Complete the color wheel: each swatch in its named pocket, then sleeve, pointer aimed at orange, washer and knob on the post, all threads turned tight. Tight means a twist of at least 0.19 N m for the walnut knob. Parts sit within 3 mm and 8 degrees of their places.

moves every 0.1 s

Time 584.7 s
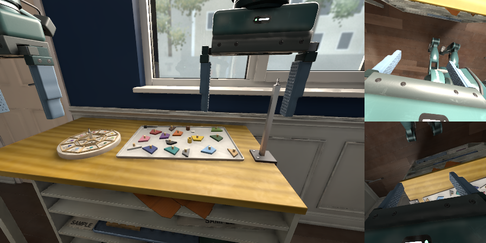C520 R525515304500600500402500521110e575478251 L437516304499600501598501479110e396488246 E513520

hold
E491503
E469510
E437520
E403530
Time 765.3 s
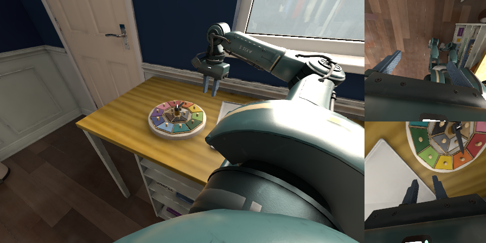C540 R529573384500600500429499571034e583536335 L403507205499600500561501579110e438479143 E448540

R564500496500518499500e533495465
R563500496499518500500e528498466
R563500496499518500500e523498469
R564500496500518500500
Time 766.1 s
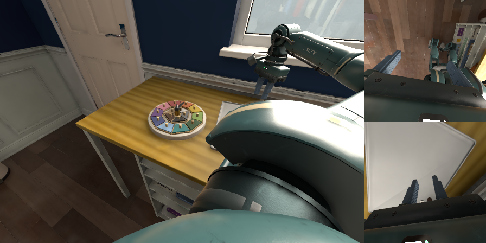C540 R583573381499600500474500597034e602531309 L403507205499600500561501579110e438479143 E448540

R564499496500518499500e505493487
R563500496500518500500e503498491
R563501496500517500500e501498496
R563501496500517499500e499499501
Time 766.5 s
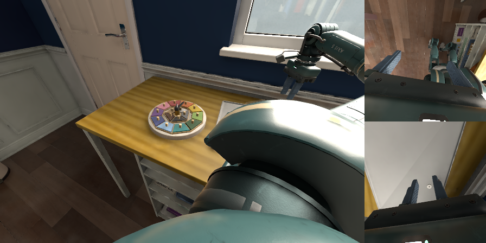C540 R612573379499600500503500600034e603529305 L403507205499600500561501579110e438479143 E448540

R563504497500518499500e497502509
R555517497500516500500
R546534498500514499500
R529544499500509499500
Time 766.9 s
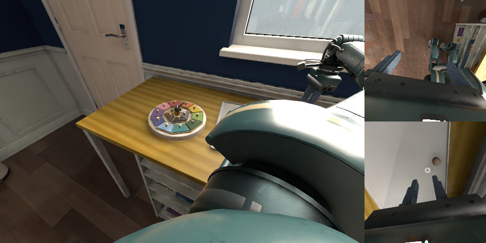C540 R632580377499600500523501597034e602532309 L403507205499600500561501579110e438479143 E448540

R512547501500505499500
R502538502
R499526502
R499512501
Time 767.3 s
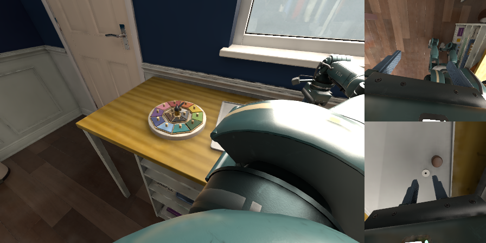C540 R636597377500600499527501596034e601538311 L403507205499600500561501579110e438479143 E448540

R499504500
hold
hold
R501508500
R501517501
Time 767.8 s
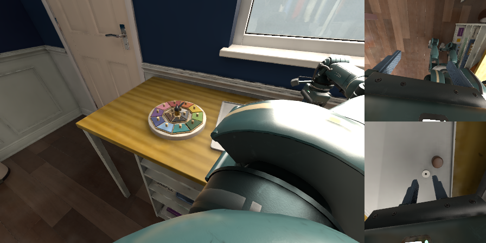C540 R636598377500600500527500596034e602539311 L403507205499600500561501579110e438479143 E448540

R501525501
R501527501e498516503
R501523500 Le500500500
R500514500
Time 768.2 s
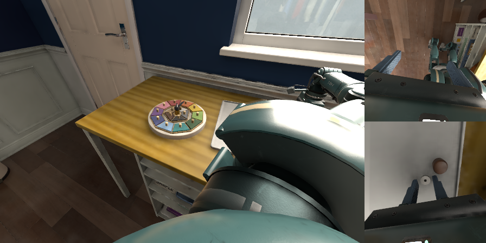C540 R636606378500600500527500596034e601543312 L403506205499600500561501579110e438479143 E448540

R500506500
hold
hold
hold
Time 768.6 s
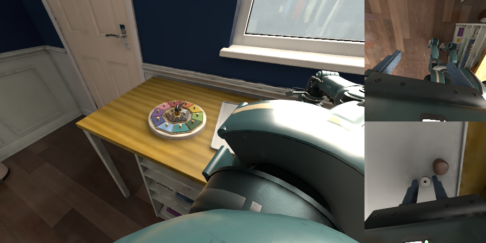C540 R636609378500600500527500596034e601544313 L403508205499600500561501579110e438479143 E448540

R500502500500500500466
R500501500
hold
hold
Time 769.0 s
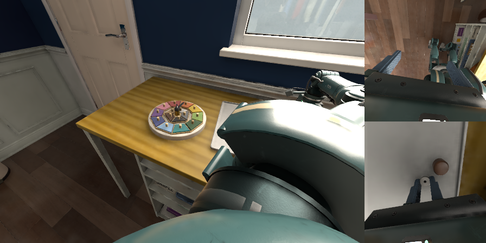C540 R636609378500600500527500596021e601544313 L403507205499600500561501579110e438479143 E448540

R500501500
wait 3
R500491500
R499480500
R497465500e503488494
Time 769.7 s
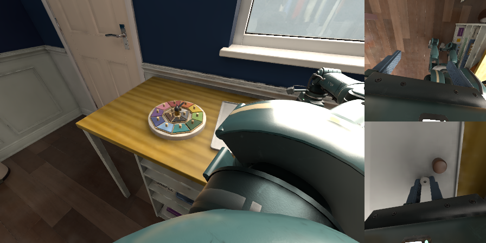C540 R636605378500600500527500596021e601542312 L403507205499600500561501579110e438479143 E448540

R493454500
R482449500
R467451502500500501500
R452463503
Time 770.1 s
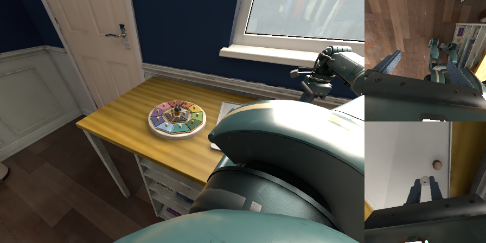C540 R629586378500600500527500596021e603534308 L403507205499600500561501579110e438479143 E448540

R441476504e503491489
R436488503e502497495
R434495504e500501500
R434499504e498501506
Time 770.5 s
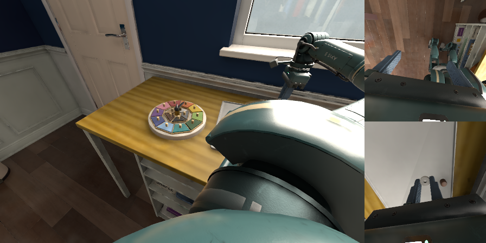C540 R604579380500600500527500596021e604531305 L403507205499600500561501579110e438479143 E448540

R434501504e496501510
R434500504e493500517
R433500504e491501520
R435500504e488503525
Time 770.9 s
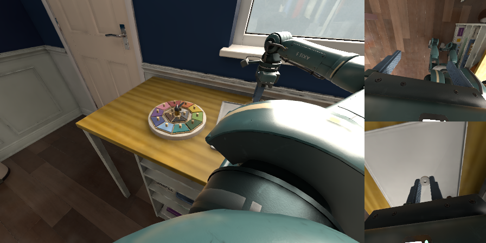C540 R576579381500600500527500596021e601531311 L403507205499600500561501579110e438479143 E448540

R435500504e485504528
R435500504e481505532
R434501504
R435500504500500500500
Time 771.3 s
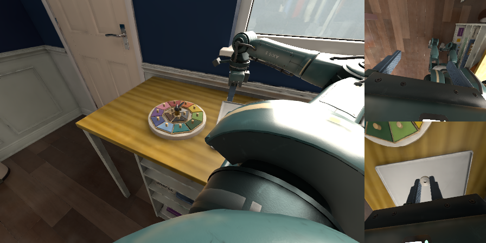C540 R549579383500600500527500596021e594533323 L403507205499600500561501579110e438479143 E448540

R435500504
R436500504
R435500504
R436502504
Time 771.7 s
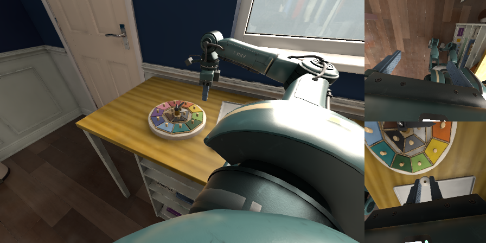C540 R522579385500600500527500596021e579537338 L403507205499600500561501579110e438479143 E448540

R436504505
R442508504
R452512503e463508518
R471516502e479504509
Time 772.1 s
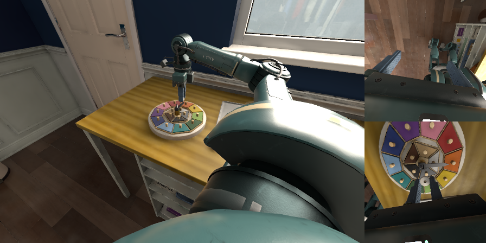C540 R500581386500600500527500596021e561542349 L403507205499600500561501579110e438479143 E448540

R487515501e492502503
R498510500
hold
hold
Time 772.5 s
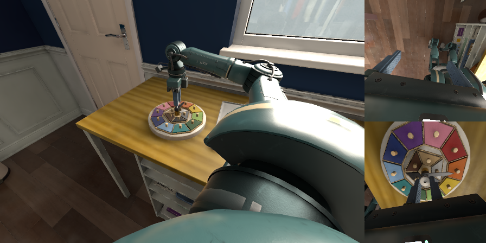C540 R495587386500600500527500596021e559543350 L403507205499600500561501579110e438479143 E448540

hold
R500501500
R501503500
R501505500
R501506500
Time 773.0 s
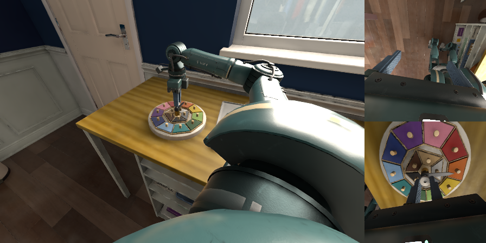C540 R495588386500600500527500596021e560543349 L403507205499600500561501579110e438479143 E448540

R500506500
R500506500
R500506500
R500506500
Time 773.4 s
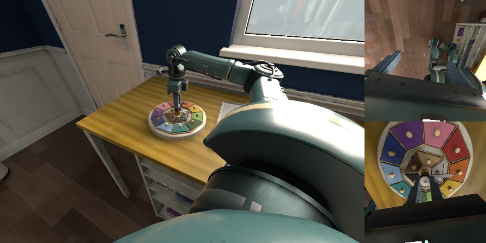C540 R495590386500600500527500596021e560544349 L403507205499600500561501579110e438479143 E448540

R500506500
R500506500
R500506500
R500506500
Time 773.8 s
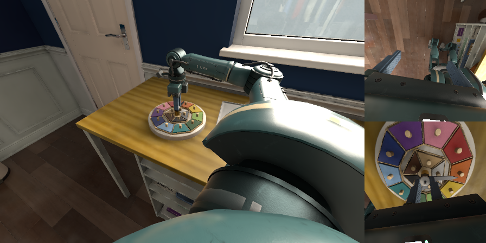C540 R495592386500600500527500596021e560544349 L403507205499600500561501579110e438479143 E448540

R500507500
R500500500
hold
hold
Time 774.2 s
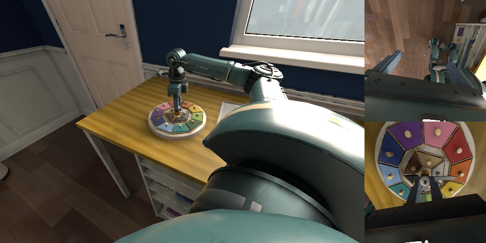C540 R495592386500600500527500596021e560544349 L403507205499600500561501579110e438479143 E448540

hold
hold
hold
R500500500500500500519
hold
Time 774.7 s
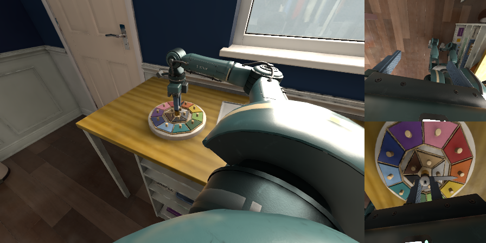C540 R495592386500600500527500596021e560544349 L403507205499600500561501579110e438479143 E448540

hold
hold
hold
hold
R500498500
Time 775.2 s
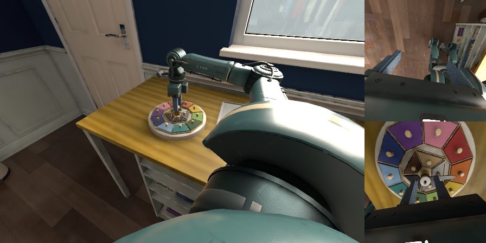C540 R495592386500600500527500596040e560544349 L403507205499600500561501579110e438479143 E448540

R501490500
R507481500499500500500
R523476501
R540477501500499499500
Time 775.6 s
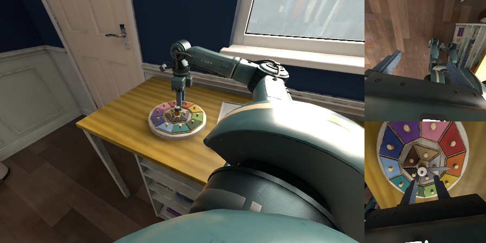C540 R501585387500600500527500596040e562542348 L403507205499600500561501579110e438479143 E448540

R554484501500498498500
R560492500499496498500
R565497500499496497500
R564499500499496497500
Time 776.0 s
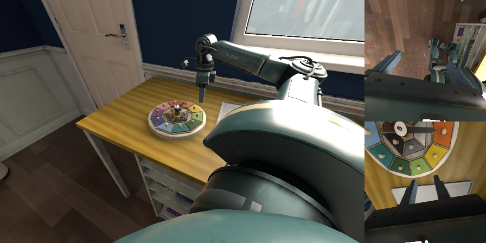C540 R526581387504600499522500597040e578538339 L403507205499600500561501579110e438479143 E448540

R565500500499496496500
R563501501499496497500
R564501501499496497500e524493474
R565500501500496497500
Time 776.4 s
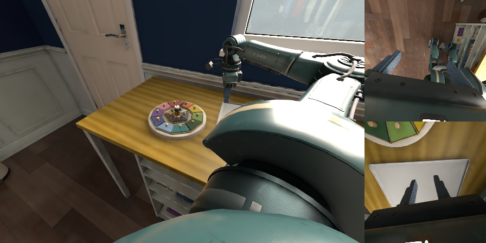C540 R550582387507600498517501598040e590533328 L403507205499600500561501579110e438479143 E448540

R564500501500495496500
R564500500500495496500
R564500500499496496500
R564500501500496497500
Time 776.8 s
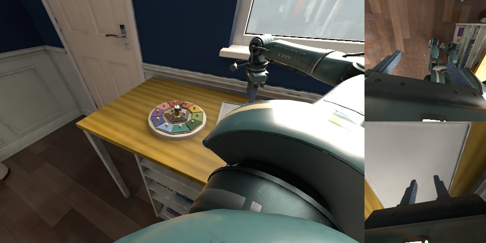C540 R580582387513599498510501599040e597530318 L403508205499600500561501579110e438480143 E448540

R564500501500496497500e508498486
R565501500500496496500e506499489
R565501501500495496500e504500492
R564502501500495496500e502500496
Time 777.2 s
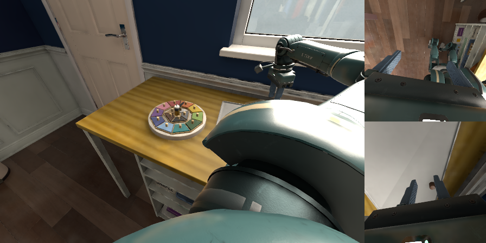C540 R607581387517598499504501600040e599529313 L403507205499600500561501579110e438480143 E448540

R563506501500496497500e500503500
R558513500500497497500
R547522501
R531527502
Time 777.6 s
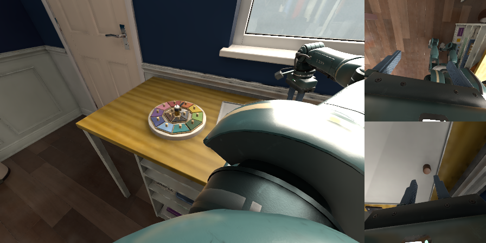C540 R629588387520598499501501600040e599531315 L403507205499600500561501579110e438479143 E448540

R515525502
R504519501
R500509500
R499503500
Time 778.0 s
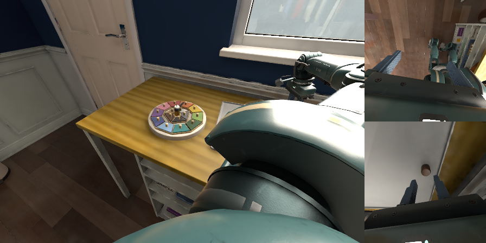C540 R632595387520598499500501600040e598534317 L403507205499600500561501579110e438479143 E448540

hold
hold
R501508501
R501516502
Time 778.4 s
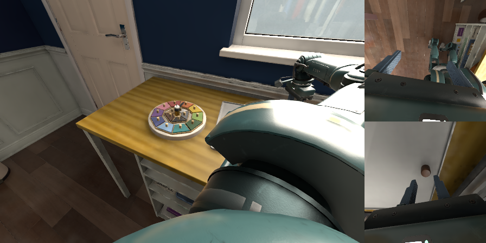C540 R632596388521598499500501600040e598534317 L403507205499600500561501579110e438479143 E448540

R500523502500499500500
R500525502
R501521501e498509503
R500514501e499508501
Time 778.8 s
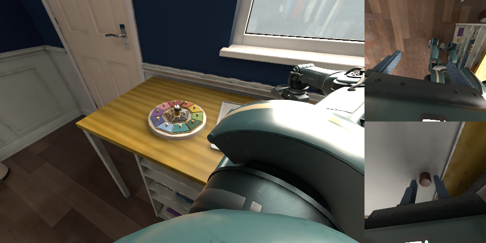C540 R632606388521598500500501600040e597537319 L403507205499600500561501579110e438479143 E448540

hold
R500502500
hold
R500500500
R500499500500500500460
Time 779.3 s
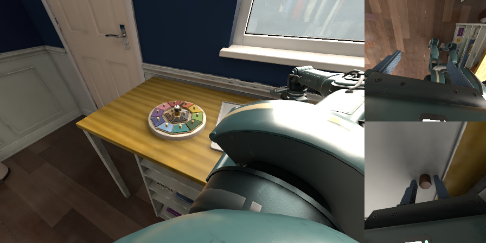C540 R632607388520598500499501600040e597539319 L403508205499600500561501579110e438479143 E448540

hold
hold
hold
hold
hold
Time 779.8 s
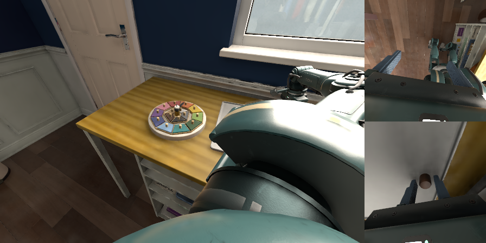C540 R632607388521598500500501600037e597539319 L403508205499600500561501579110e438480143 E448540

hold
hold
hold
R500491500
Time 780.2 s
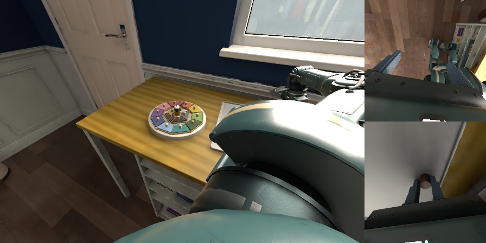C540 R632607388521598500500501600026e597539319 L403508205499600500561501579110e438479143 E448540

R500480500
R500465499
R497454499
R488448498
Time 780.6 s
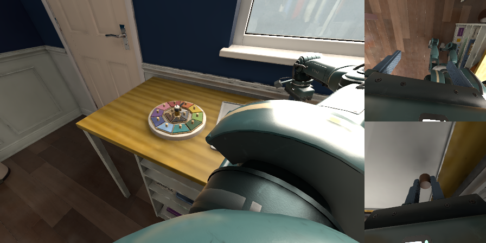C540 R632594388521598500500500600026e598534317 L403508205499600500561501579110e438479143 E448540

R475450499e503483490
R458462499e504489490
R444477499
R437489499
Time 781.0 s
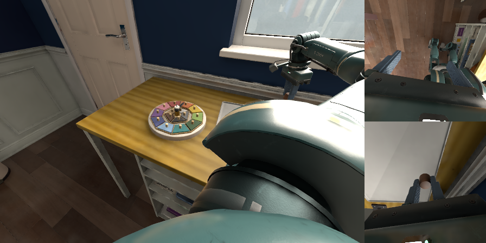C540 R616578388521598500499500600026e600528313 L403508205499600500561501579110e438480143 E448540

R435496499
R434499499
R434501500e494504511
R434501499e491507517
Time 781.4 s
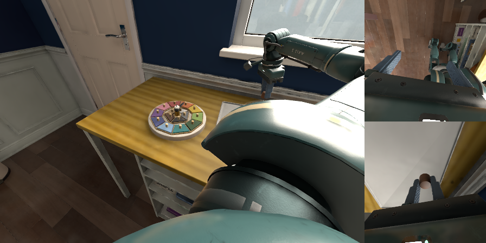C540 R589577387521598500500500600026e598527315 L403508205499600500561501579110e438480143 E448540

R435500500e488507521
R435500500e485507524
R435501500e481509528
R436501499e478511529
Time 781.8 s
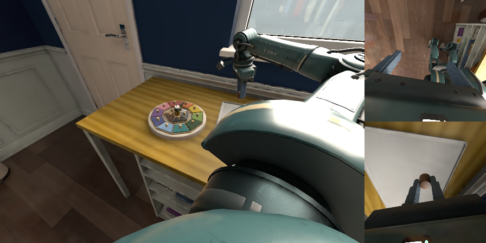C540 R562577387521598500500500600026e592530325 L403507205499600500561501579110e438479143 E448540

R435500499e474515531
R436500500
R436499500
R436500500
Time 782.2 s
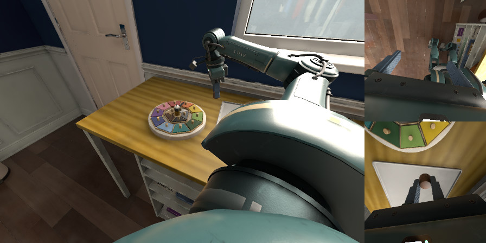C540 R535577387521598500500500600026e579537338 L403507205499600500561501579110e438479143 E448540

R436500499
R437502500
R438504500500500500500e451508523
R443508500e455504517
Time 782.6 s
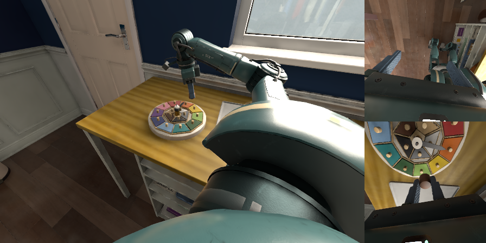C540 R509577387521598499500501600026e559543350 L403507205499600500561501579110e438479143 E448540

R453512500e464503511
R471516499
R489516500
R498510500
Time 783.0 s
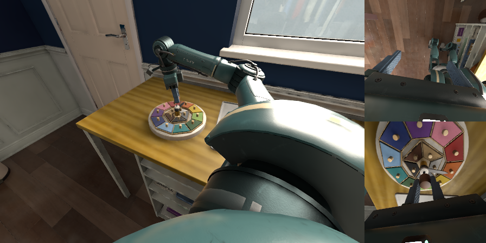C540 R495583387521598500500500600026e549545353 L403508205499600500561501579110e438479143 E448540

R500504500
R500500500
hold
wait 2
R500501500
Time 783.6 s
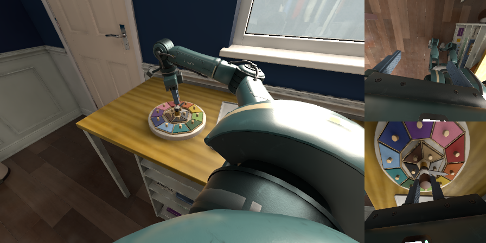C540 R495584387521598500500500600026e549545353 L403508205499600500561501579110e438479143 E448540

R500503500
R500505499
R500505499
R500506500
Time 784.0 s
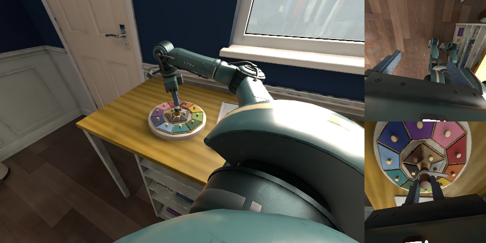C540 R495586387521598500500500600026e549545352 L403508205499600500561501579110e438479143 E448540

R500506500
R500506500
R500506500
hold
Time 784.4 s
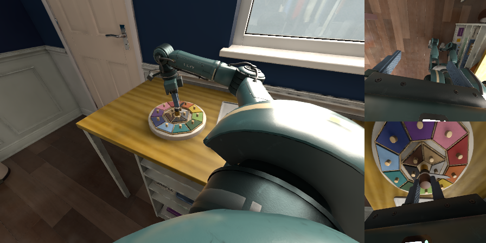C540 R495588387521598500500500600026e549546353 L403508205499600500561501579110e438480143 E448540

hold
R500500500
hold
hold
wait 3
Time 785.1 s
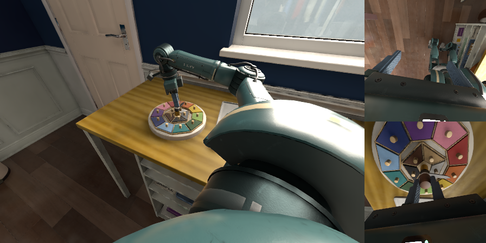C540 R495588386521598500500500600026e549546352 L403508205499600500561501579110e438479143 E448540

R501500501500500500514
hold
hold
hold
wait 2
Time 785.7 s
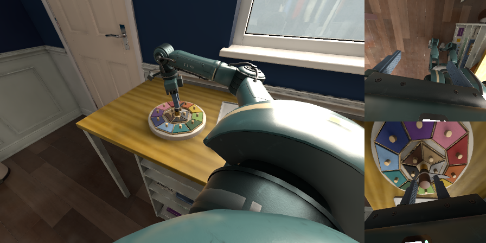C540 R495588387521598500500500600040e549546352 L403508205499600500561501579110e438479143 E448540

R500500500500494501500
R499500500500484502500
R500500500500475502500
R500500500500470503500
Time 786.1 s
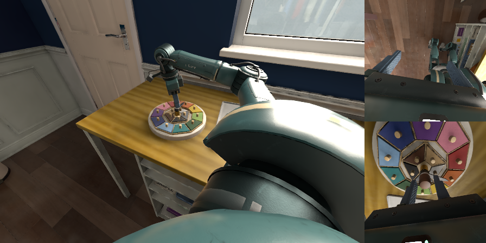C540 R495588387518598504480500598040e551545352 L403508205499600500561501579110e438479143 E448540

R500500500499466503500
R500500500498463503500
R500501500498460503500
R500501500497457503500
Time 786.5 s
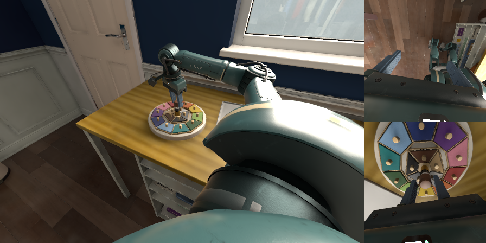C540 R495588387510599509433500575040e557545350 L403508205499600500561501579110e438479143 E448540

R500500499496455503500
R500500500496454503500
R500500500496455502500
R500500500496458501500
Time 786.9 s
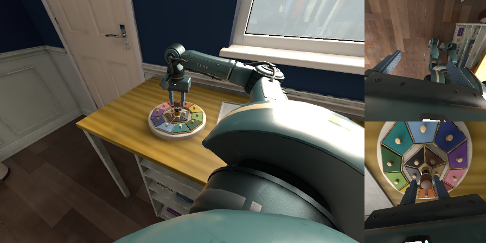C540 R495588387502600508404500527040e561544349 L403508205499600500561501579110e438479143 E448540

R499500500496460500500
R500501500497464499500
R500501500497468499500
R500500500497471499500
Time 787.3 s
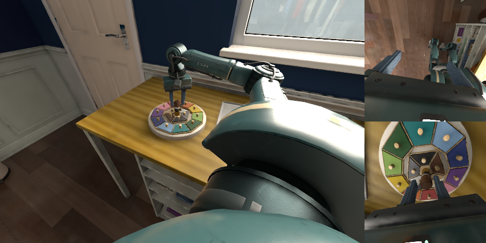C540 R495588387499600503404500473040e560544349 L403508205499600500561501579110e438479143 E448540

R499500500498478499500
hold
R500500500500497500500
hold
